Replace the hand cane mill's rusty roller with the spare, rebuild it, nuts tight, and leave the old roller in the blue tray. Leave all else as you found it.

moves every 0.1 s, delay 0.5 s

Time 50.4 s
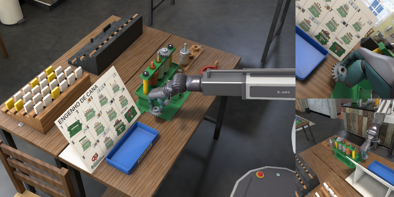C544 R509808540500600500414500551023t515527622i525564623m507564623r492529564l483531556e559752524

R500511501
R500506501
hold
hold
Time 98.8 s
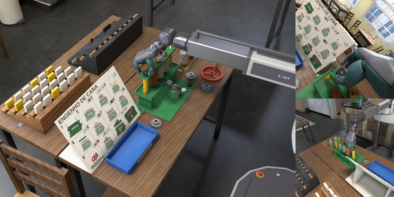C544 R496767574500600500402500518032t517522623i524570623m507567622r491531578l482532570e548718563

R489500524i500499500
R504500542
R517500532
R521500508t493508498
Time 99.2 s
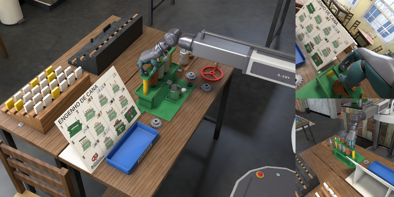C544 R498768564500600500402500518032t515526622i524572623m506575624r491531578l482532570e548718553

R511500476t498502499
R497499459
R484500469t501499500
R479500493i500495500
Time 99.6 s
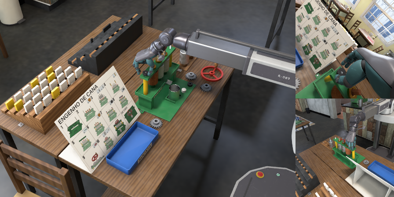C544 R497767575500600500402500517031t516524622i524570623m507570623r491531578l482532570e548718563

R488500524i500499500
R504500543
R517500532t494503500
R521500508t492509499
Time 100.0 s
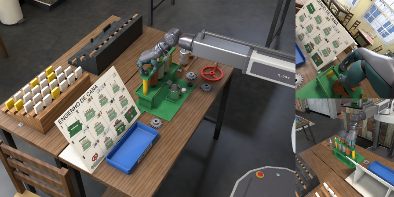C544 R498767564500600500402500518033t514526621i524572623m506575624r491531578l482532570e548718553

R512500476t498503500
R497499459
R484500469t501499500i500492499
R480500494m500493499
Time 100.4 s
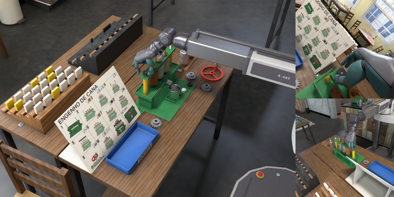C544 R497767575500600500402500517032t516523622i524569623m507570623r491531578l482532570e548718563

R489500525i500499500
R503500543
R516500532t497504499
R521501506t499506499
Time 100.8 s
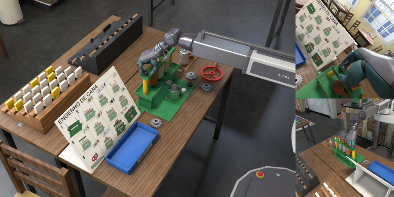C544 R497767563500600500402500518030t514526622i524570623m507572623r491531578l482532570e548718553

R512500476t500502500
R497499459
R484500470
R480501495
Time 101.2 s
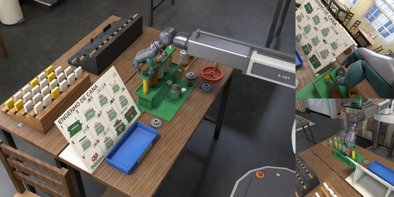C544 R497767575500600500402500517031t515524622i524569623m506569623r491531578l482532570e548718563

R488500525
R503500542
R516500531
R521501506t498507499
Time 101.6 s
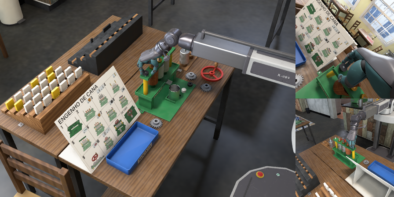C544 R498767564500600500402500517032t515526622i524571623m506574624r491531578l482532570e548718553

R512500476t500502500
R498499460
R492501476
R492502502i500496500
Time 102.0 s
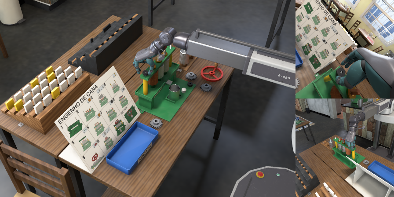C544 R496767574500600500402500518032t516522623i524570623m506569623r491531578l482532570e548718563

R495502515i500499500m500494499
R499501514m500496499
R501500508m500499500
Rm500501500
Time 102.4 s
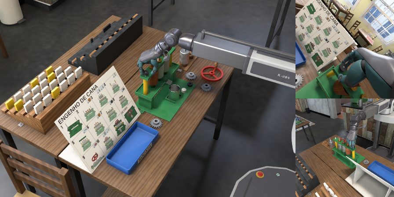C544 R498767564500600500402500517031t515526622i524570623m506574624r491531578l482532570e550718554

hold
hold
Rt500504500i500496500m500496500
Rt500506500i500494500m500495500
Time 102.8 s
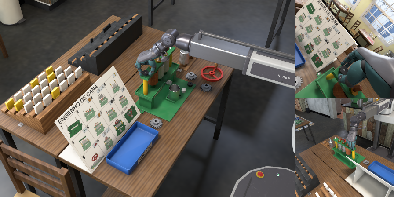C544 R497768569500600500402500517028t515526622i524569623m506568623r491531578l482532570e548719558

Ri500494500m500495500
Rt500501500i500499500m500495500
Rt501506498i499495499m500498499
Rt501512496i499493499m500496498r500499497l501500499
Rt502518494i498490498m500494497r500499496l501499496
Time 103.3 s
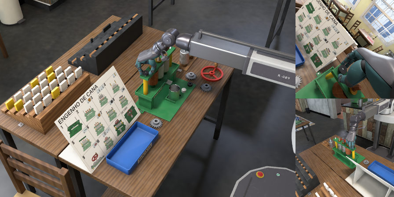C544 R497768569500600500402500517024t515528623i524567623m506566623r491531578l482532570e548719558

Rt502518494i498489498m499493497r500499496l502499496
Rr500499496l502499496
Rr500499496l502500496
R500500501r500499496l501499496
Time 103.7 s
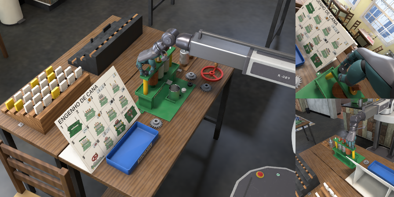C544 R497768569500600500402500517023t515528623i524566623m506565623r491531578l482532570e548719558

Rr500499496l501499496
Rr500499496l500499496
hold
R500498501r500499496
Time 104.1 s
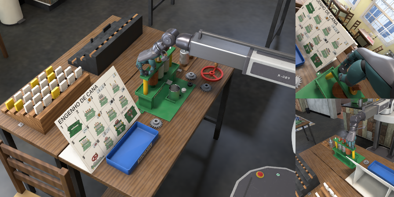C544 R497768569500600500402500517021t515529622i524566623m506564622r492530573l484531564e548719558

R500496501r500499496l500501499
R500494501
R500491501
R500486501
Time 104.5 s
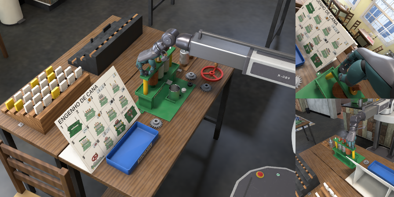C544 R497768569500600500402500517021t515529622i524566623m506564622r492528569l484530559e548719558

R500487501t501517494r500501498l501500499
hold
hold
hold
